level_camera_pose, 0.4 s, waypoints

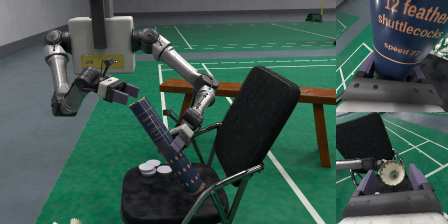R -140 329 1126, 91 27 -32, -33 -1 -94, 78. L -7 521 1078, -52 39 -76, -56 52 65, 69. Base. Camera 1139, -1 33 94, 100 2 0
R465582531591527468467499406078 L498630519448539424444552565069 B500500500

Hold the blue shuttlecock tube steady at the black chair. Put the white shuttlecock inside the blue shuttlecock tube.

R463580532585543470467499406033 L498630519448539424444552565067
